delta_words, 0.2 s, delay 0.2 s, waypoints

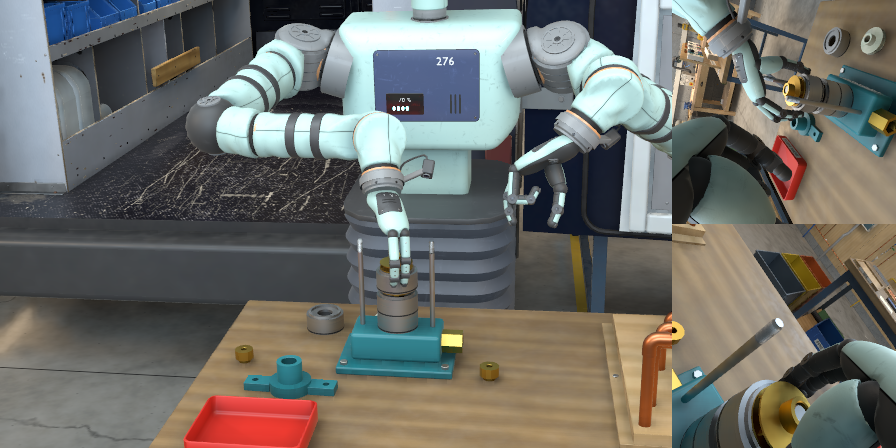R 66 531 1340, -1 100 -1, 8 -1 -100, 53, tips 13 7 105, 18 73 106, 3 73 106. L 248 437 1274, -11 91 -41, 96 0 -27, 26, tips 13 -13 104, 13 -65 105, 5 -37 62. Base. Camera 673, -1 32 95, 100 4 0

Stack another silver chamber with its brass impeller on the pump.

R left 1 down 8 tipaway 0 close 15t500517499i499489499m501493499 L right 0 close 1t500500500i500499500m500500500 B500500500
